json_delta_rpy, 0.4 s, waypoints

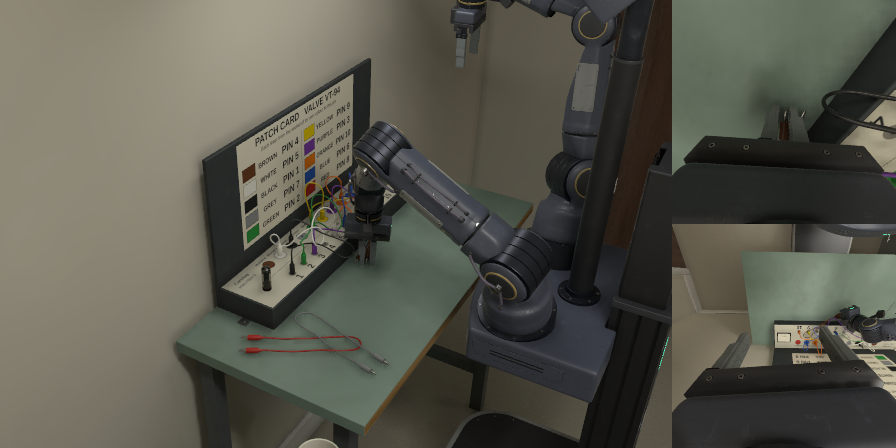R 393 -308 463, -1 0 -100, -10 100 0, 100. L 486 7 13, 0 0 -100, 93 37 0, 13. Base. Camera -248 1397 1110, 43 -73 -53, -86 -51 0

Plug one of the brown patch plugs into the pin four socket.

{"right": {"position": {"x": 0.0, "y": 0.1, "z": 0.0}}, "left": {"position": {"x": 0.1, "y": 0.2, "z": 0.0}, "rotation": {"roll": 0.0, "pitch": 0.1, "yaw": 0.0}, "grip": 0.00}, "base": {"forward": 0.1, "left": 0.0, "turn_left": 0.0}}
